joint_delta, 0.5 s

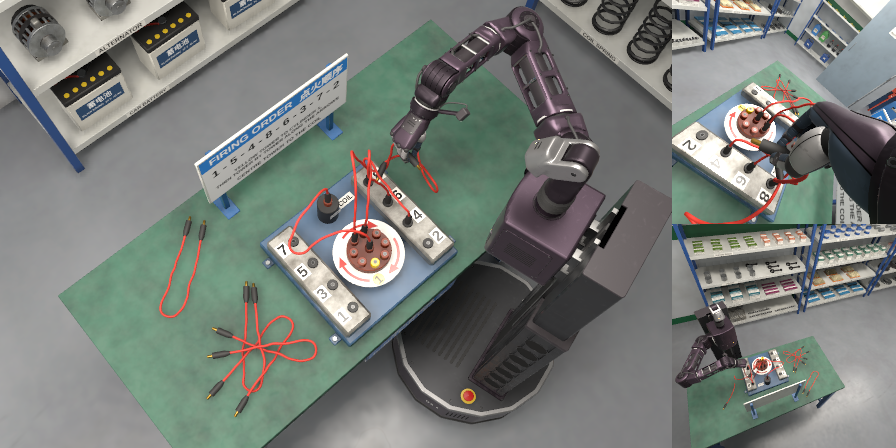R joints 99 43 -79 122 110 -64 4, 365 -6 292, -12 3 -99, 21 98 0, 3, tips 13 29 104, 13 50 105, 6 38 53, -8 35 47, -18 35 43. Torso joints 653. Base. Camera 90 721 1744, 20 -32 -93, -82 -57 1

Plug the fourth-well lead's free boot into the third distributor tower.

R503499500505498501506497t503525489i505475488m500500500r500499501l500500500 B437531501
